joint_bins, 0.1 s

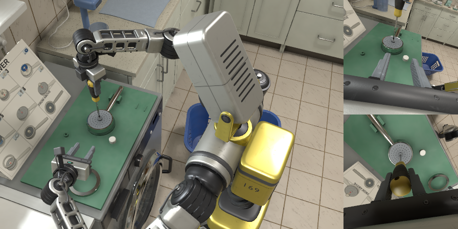R joints 99 6 -81 53 -89 103 155, 546 -37 1071, 0 0 -100, -96 29 0, 33. L joints 33 55 -34 102 -61 54 -61, 467 145 994, 23 -91 -34, -97 -25 0, 44. Torso joints 412. Base. Camera -57 604 1996, 26 -57 -78, -89 -46 3

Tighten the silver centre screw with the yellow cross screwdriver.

129 128 129 127 129 129 121 53 128 128 128 128 128 128 128 101 128 128 128 128
